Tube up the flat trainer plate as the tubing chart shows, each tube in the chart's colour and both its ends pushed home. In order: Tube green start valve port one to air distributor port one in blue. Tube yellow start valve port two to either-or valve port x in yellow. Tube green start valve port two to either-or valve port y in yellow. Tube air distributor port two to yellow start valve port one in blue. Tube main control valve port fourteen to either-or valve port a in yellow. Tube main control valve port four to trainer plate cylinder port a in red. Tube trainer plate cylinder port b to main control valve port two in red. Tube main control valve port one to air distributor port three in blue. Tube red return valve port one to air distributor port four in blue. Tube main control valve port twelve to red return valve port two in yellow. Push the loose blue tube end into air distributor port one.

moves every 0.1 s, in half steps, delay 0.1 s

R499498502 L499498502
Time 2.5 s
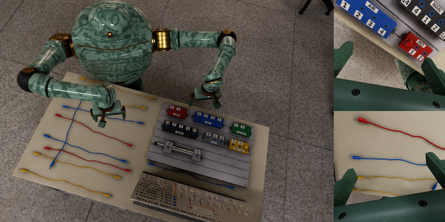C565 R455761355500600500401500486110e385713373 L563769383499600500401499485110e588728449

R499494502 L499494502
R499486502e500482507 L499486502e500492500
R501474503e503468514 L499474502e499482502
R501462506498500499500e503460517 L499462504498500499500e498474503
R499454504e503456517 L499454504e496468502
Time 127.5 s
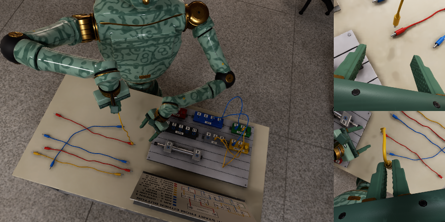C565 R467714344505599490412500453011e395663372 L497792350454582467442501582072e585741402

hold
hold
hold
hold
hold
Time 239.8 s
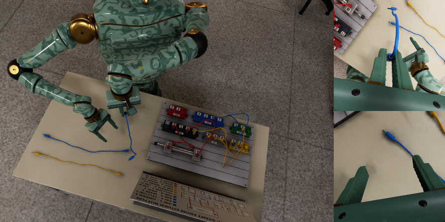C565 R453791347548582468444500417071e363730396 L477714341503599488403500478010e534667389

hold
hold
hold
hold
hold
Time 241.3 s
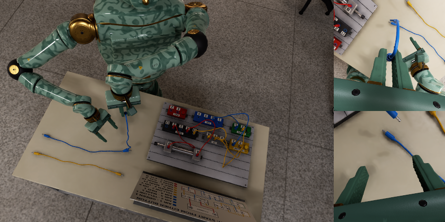C565 R453792347548582468444500417071e363730396 L477714341503599488403500478010e534667389

hold
hold
hold
hold
hold
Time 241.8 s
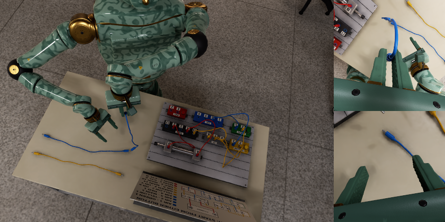C565 R453792347548582468444500417071e363730396 L477714341503599488403500478010e534667389

hold
hold
hold
hold
hold
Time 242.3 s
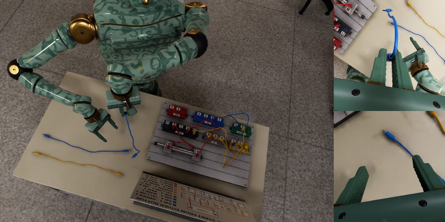C565 R453792347548582468444500417071e363730396 L477714341503599488403500478010e534667389

hold
hold
hold
hold
hold
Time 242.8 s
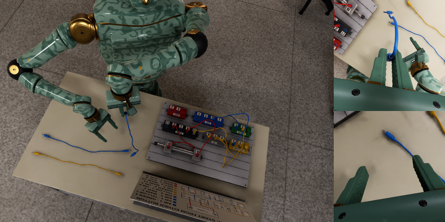C565 R453792347548582468444500417071e363730396 L477714341503599488403500478010e534667389

hold
hold
hold
hold
hold
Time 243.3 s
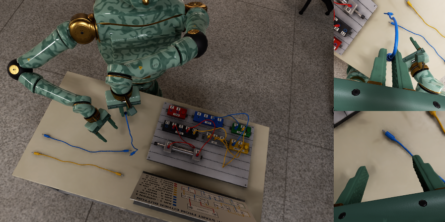C565 R453792347548582468444500417071e363730396 L477714341503599488403500478010e534667389

hold
R519506484501500503533
R539510464
R558514447502500504500
R568516440502500504500 L500500500
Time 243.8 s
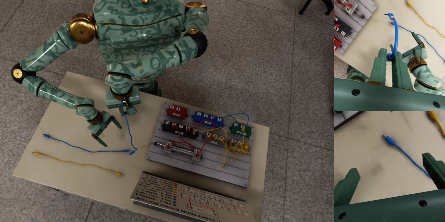C565 R457793343547582468444500417104e367735392 L477714342503599488403500478010e534667389

R575514437502500504500
R575512440501500506500
R572508445501500506500
R563506451502500504460
R549502463502500504460
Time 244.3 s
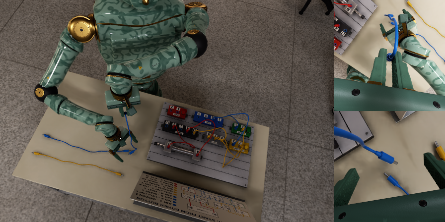C565 R477797327544585471445500417104e390746377 L477715341503599488403500478010e534667389

R534500475501502503460
R518498488500502500480
hold
R500498500
hold
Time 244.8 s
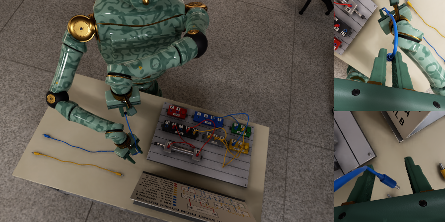C565 R485797321542586472445500417048e400747372 L477715341503599488403500478010e534667389

hold
hold
hold
hold
hold
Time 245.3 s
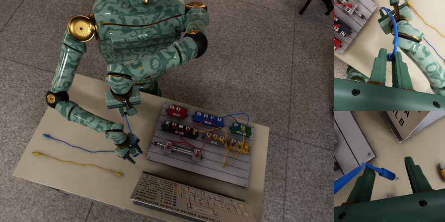C565 R485797321542586472444500417048e400747372 L477715341503599488403500478010e534667389

hold
hold
R501498506498496513540
R502496508497492529500
R504494508493490542500
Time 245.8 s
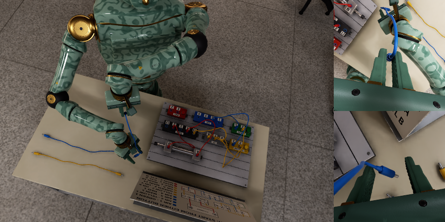C565 R485797321539588472446497416063e401746372 L477715341503599488403500478010e534667389

R503494507493488549500
R500494507493486553500
R498494506493486553500
R496494502495488550500
R497494501494490544472
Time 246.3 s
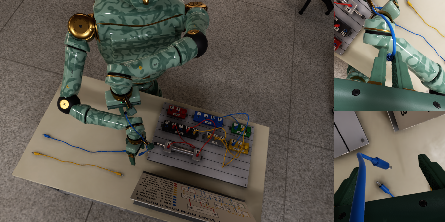C565 R485796323501595467464470412088e416741364 L477715341503599488403500478010e534667389

R497496501495492535500
R497498501497494525500
R497498501498496513500
hold
hold
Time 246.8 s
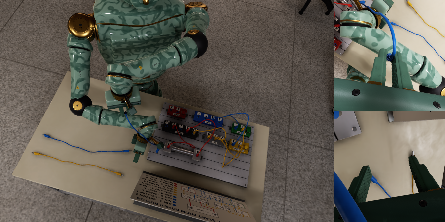C565 R485795323477590463480458411060e428739361 L477715341503599488403500478010e534667389

hold
hold
hold
hold
hold
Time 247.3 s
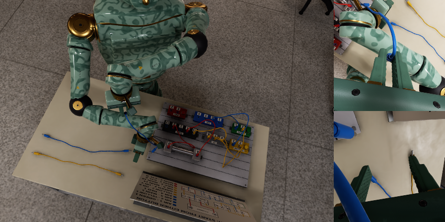C565 R485795323477590463480458411060e428739361 L477715341503599488403500478010e534667389

hold
R490500510501502488511
R476500520501506477500
R461498529502508465500
R454496536503510456500
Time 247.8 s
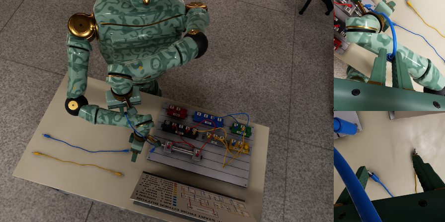C565 R481795326487592464473462412071e415740363 L477715341503599488403500478010e534667389

R450490538506510453500
R447488539507510451500
R446484536505510450500
R447482534504510452500
R452480530504508459500
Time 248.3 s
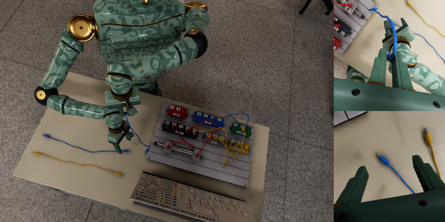C565 R468793335523592468453481414071e387740375 L477715341503599488403500478010e534668389

R459480525502508465500
R468486519502506472500
R478490511502502482500
R488494507501502491500
hold
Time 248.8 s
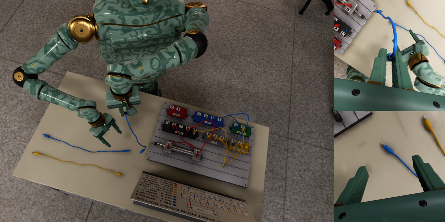C565 R457788341547582468444500417071e367732390 L477715341503599488403500478010e534667389

hold
hold
hold
hold
hold
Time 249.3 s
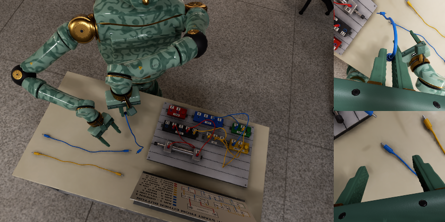C565 R457788341547582468444500417071e367732390 L477715341503599488403500478010e534667389

hold
hold
hold
hold
hold
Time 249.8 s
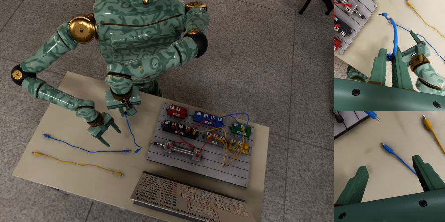C565 R457788341547582468444500417071e367732390 L477715341503599488403500478010e534667389

hold
hold
hold
hold
hold
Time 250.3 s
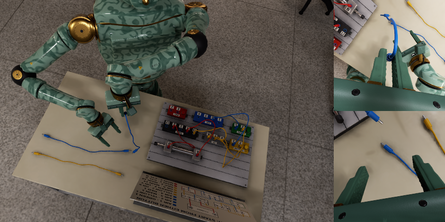C565 R457788341547582468444500417071e367732390 L477715341503599488403500478010e534667389

hold
hold
hold
hold
hold
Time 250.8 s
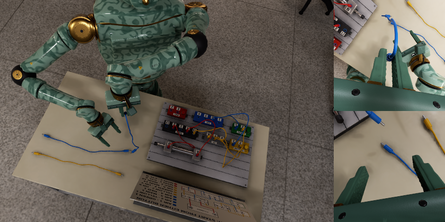C565 R457788341547582468444500417071e367732390 L477715341503599488403500478010e534667389

hold
hold
hold
hold
hold
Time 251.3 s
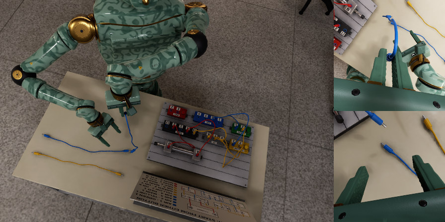C565 R457788341547582468444500417071e367732390 L477715341503599488403500478010e534667389

hold
hold
hold
hold
hold
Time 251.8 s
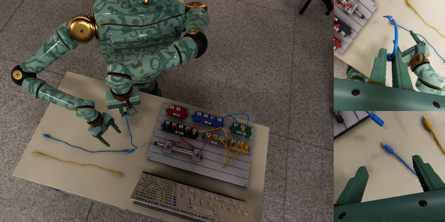C565 R457788341547582468444500417071e367732390 L477715341503599488403500478010e534667389

hold
hold
hold
R521508495498498511517
R541518489494494523500
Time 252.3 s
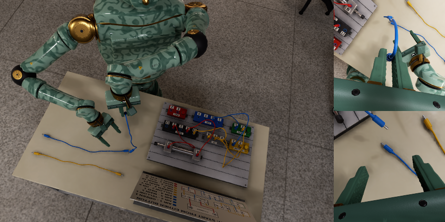C565 R458789340546582468444499417071e369734388 L477715341503599488403500478010e534667389

R560522480491492535500
R570524475489492544500
R571522474489492548500
R566516470488492550500
R556510471489492548500
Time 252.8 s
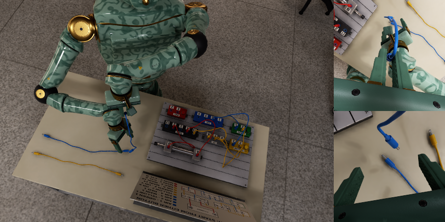C565 R473795335521591463455476414088e392744374 L477715341503599488403500478010e534667389

R547504474491492542472
R535500478492494533500
R523498484493494524500
R510498492
hold
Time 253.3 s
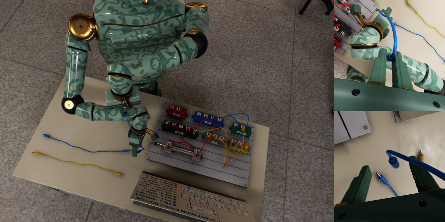C565 R485796328490589455474454415060e419745365 L477715341503599488403500478010e534667389

hold
hold
R502500501
hold
hold
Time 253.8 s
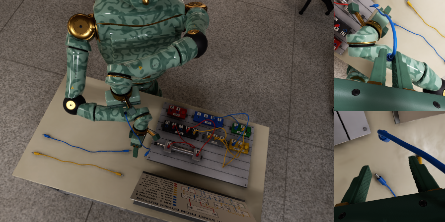C565 R485796328491589455474454415060e419745365 L477715341503599488403500478010e534667389

hold
hold
hold
hold
hold
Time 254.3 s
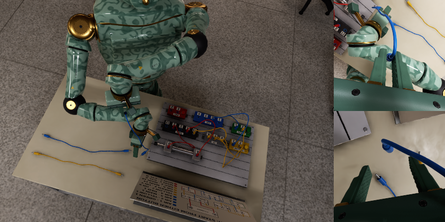C565 R485796328491589455474454415060e419745365 L477715341503599488403500478010e534667389

hold
hold
hold
hold
hold
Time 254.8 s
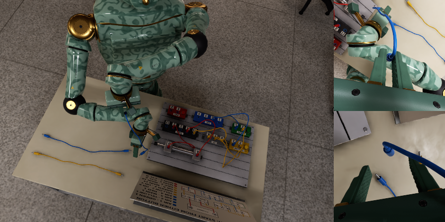C565 R485796328491589455474454415060e419745365 L477715341503599488403500478010e534667389

hold
hold
hold
R508496498499500502528
R518494495499500504500
